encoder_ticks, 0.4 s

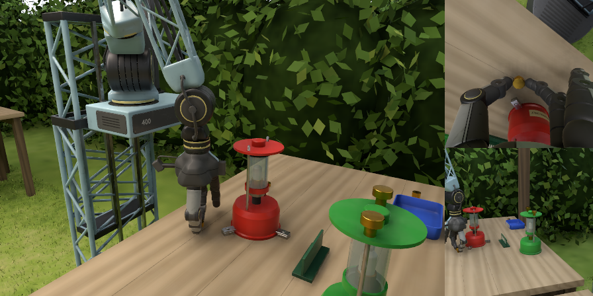R joints 48 37 28 137 -57 19 -86, 458 -169 32, -1 0 -100, -46 89 1, 25, tips 0 -25 175, 30 108 170, 0 23 178, -30 97 176. Torso joints 569. Camera 876 -686 426, -53 79 -31, 83 56 0
2593,2464,2364,3601,1397,2267,1065,25,0,-25,175,30,108,170,0,23,178,-30,97,176,569

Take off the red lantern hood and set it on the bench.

2604,2458,2377,3603,1408,2274,1054,36,0,-31,176,30,119,162,0,29,178,-30,122,159,569
